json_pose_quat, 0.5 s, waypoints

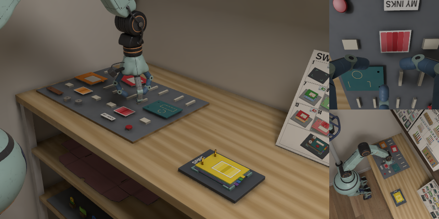R 475 -25 67, 5 -2 -100, 48 88 1, 55, tips 0 -35 137, 31 18 136, -31 18 136. Base. Camera -264 -878 580, 64 62 -44, 70 -71 2
{"arm": {"position": [0.475, -0.025, 0.067], "rotation": [0.029, 0.247, 0.969, -0.002], "gripper": 0.055, "thumb": [0.000, -0.035, 0.137], "index": [0.031, 0.018, 0.136], "middle": [-0.031, 0.018, 0.136]}, "base": [0.000, 0.000, 0.000]}

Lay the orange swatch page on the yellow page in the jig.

{"arm": {"position": [0.489, 0.174, 0.055], "rotation": [0.031, 0.245, 0.969, 0.005], "thumb": [0.000, -0.035, 0.136]}}
